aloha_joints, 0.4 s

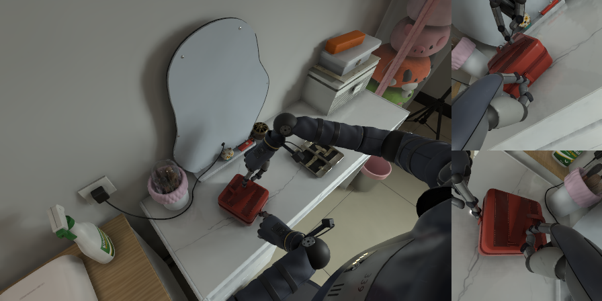R joints 31 43 -45 99 70 -69 -40, 469 -177 80, -3 -11 -99, 26 96 -11, 0, tips 33 78 94, 29 112 120, 5 40 64, -10 38 59, -22 37 54. L joints 23 6 -93 103 -22 -99 91, 308 -83 19, 14 0 -99, -99 -2 -14, 0, tips 33 -78 95, 32 -109 122, 6 -40 64, -10 -38 59, -22 -37 55. Torso joints 737. Camera 175 179 810, 49 -36 -79, -62 -78 -3
[0.409, 0.102, -1.615, 1.800, -0.383, -1.720, 1.584, 0.00, 0.033, -0.078, 0.095, 0.032, -0.109, 0.122, 0.006, -0.040, 0.064, -0.010, -0.038, 0.059, -0.022, -0.037, 0.055, 0.543, 0.746, -0.780, 1.720, 1.229, -1.208, -0.704, 0.00, 0.033, 0.078, 0.094, 0.029, 0.112, 0.120, 0.005, 0.040, 0.064, -0.010, 0.038, 0.059, -0.022, 0.037, 0.054, 0.737]

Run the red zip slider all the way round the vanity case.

[0.410, 0.122, -1.622, 1.895, -0.375, -1.769, 1.535, 0.00, 0.033, -0.079, 0.094, 0.029, -0.112, 0.120, 0.006, -0.040, 0.064, -0.010, -0.038, 0.058, -0.022, -0.037, 0.055, 0.576, 0.747, -0.809, 1.775, 1.153, -1.291, -0.590, 0.01, 0.033, 0.078, 0.094, 0.022, 0.095, 0.125, 0.005, 0.041, 0.064, -0.010, 0.038, 0.059, -0.022, 0.037, 0.054, 0.736]
